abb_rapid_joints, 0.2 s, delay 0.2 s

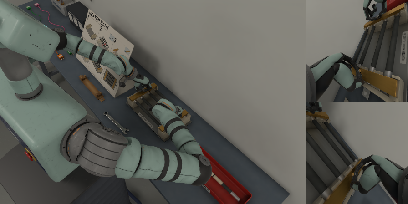R joints 40 43 -65 105 42 -83 99, 454 -144 59, 0 1 -100, 100 -2 0, 3, tips 14 27 91, 17 47 92, 5 38 53. L joints 58 43 -81 90 58 -42 45, 488 88 58, 0 0 -100, -75 66 0, 3, tips 15 -28 89, 16 -49 92, 5 -38 53. Torso joints 392. Base. Camera -108 -540 1011, 46 44 -77, 68 -74 -1
T_ROB_R: MoveAbsJ [40.1,43.0,-64.5,105.1,41.8,-83.2,99.2], vmax, fine, tool0;
T_ROB_R: g_MoveTo 2.6;
T_ROB_R: Set_thumb [13.9,27.2,90.6];
T_ROB_R: Set_index [17.4,47.2,92.0];
T_ROB_R: Set_middle [5.4,37.5,53.1];
T_ROB_L: MoveAbsJ [57.8,42.6,-80.9,90.0,57.6,-41.6,45.0], vmax, fine, tool0;
T_ROB_L: g_MoveTo 2.5;
T_ROB_L: Set_thumb [14.8,-28.2,89.4];
T_ROB_L: Set_index [16.4,-49.0,91.5];
T_ROB_L: Set_middle [5.3,-37.7,53.0];
Set_torso [392.0];
Set_base [0.0,0.0,0.0];

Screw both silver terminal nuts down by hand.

T_ROB_R: MoveAbsJ [39.1,40.7,-63.1,105.0,42.4,-90.3,105.6], vmax, fine, tool0;
T_ROB_R: g_MoveTo 0.0;
T_ROB_R: Set_thumb [15.5,35.5,86.8];
T_ROB_R: Set_index [17.4,38.7,87.1];
T_ROB_R: Set_middle [5.4,37.1,53.4];
T_ROB_L: MoveAbsJ [59.8,43.2,-83.4,88.7,63.3,-36.8,35.6], vmax, fine, tool0;
T_ROB_L: g_MoveTo 0.0;
T_ROB_L: Set_thumb [15.8,-33.7,86.8];
T_ROB_L: Set_index [17.2,-40.0,87.2];
T_ROB_L: Set_middle [5.3,-37.0,53.5];
Set_base [0.0,0.2,0.0];
